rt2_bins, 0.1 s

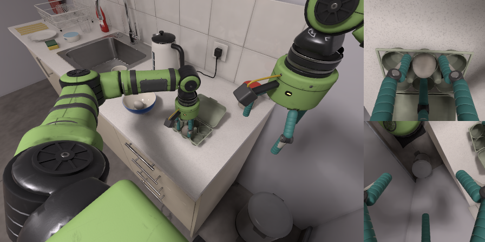R 406 76 296, 0 0 -100, 0 100 0, 102. L 446 339 47, 0 0 -100, -51 86 0, 50. Camera 108 53 579, 49 45 -74, 68 -74 0

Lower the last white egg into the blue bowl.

0 128 128 128 128 128 128 0 128 128 128 128 128 128 167
